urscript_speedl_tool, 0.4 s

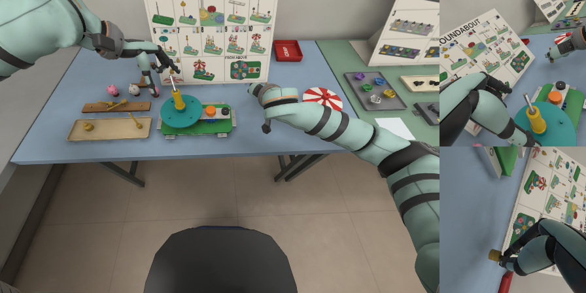R 148 395 415, 49 65 58, -74 -4 67, 0, tips 13 31 104, 14 45 106, 6 37 56. L -139 277 341, 34 92 -20, -50 0 -87, 59, tips 12 11 103, 13 -86 105, 5 -37 63. Base. Head 1 46. Camera 440, 0 88 47, 100 0 0

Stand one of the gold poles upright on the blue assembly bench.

speedl(in_tool([0.028, -0.002, 0.022, -0.02, 0.00, 0.02]), a=5) # right
rq_move(255) # right
set_thumb([0.000, 0.000, 0.000]) # right
set_index([0.000, 0.000, 0.000]) # right
set_middle([0.000, 0.000, 0.000]) # right
speedl(in_tool([0.000, 0.000, 0.000, 0.00, 0.00, 0.00]), a=5) # left
rq_move(66) # left
set_thumb([0.000, 0.000, 0.000]) # left
set_index([0.000, 0.000, 0.000]) # left
set_middle([0.000, 0.000, 0.000]) # left
set_base([0.000, 0.000, 0.000])
set_head([0.00, 0.00])
